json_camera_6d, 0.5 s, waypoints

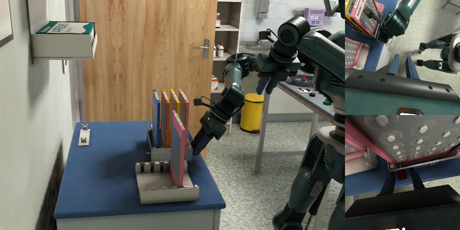R 77 109 1235, -56 80 21, -15 -35 93, 40. L 265 -74 1074, -16 63 76, 97 -5 24, 19. Base. Camera 1510, 3 -94 -35
{"right": {"position": [0.077, 0.109, 1.235], "rotation": [-0.815, -0.487, -0.314, -0.148, -0.349, 0.926], "gripper": 0.040}, "left": {"position": [0.265, -0.074, 1.074], "rotation": [-0.191, -0.772, 0.606, 0.968, -0.047, 0.245], "gripper": 0.019}, "base": [0.000, 0.000, 0.000]}

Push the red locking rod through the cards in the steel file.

{"right": {"position": [0.096, 0.078, 1.229], "rotation": [-0.808, -0.496, -0.318, -0.147, -0.352, 0.924], "gripper": 0.040}, "left": {"position": [0.265, -0.074, 1.074], "rotation": [-0.191, -0.772, 0.606, 0.968, -0.048, 0.245], "gripper": 0.019}, "base": [0.000, 0.000, 0.000]}
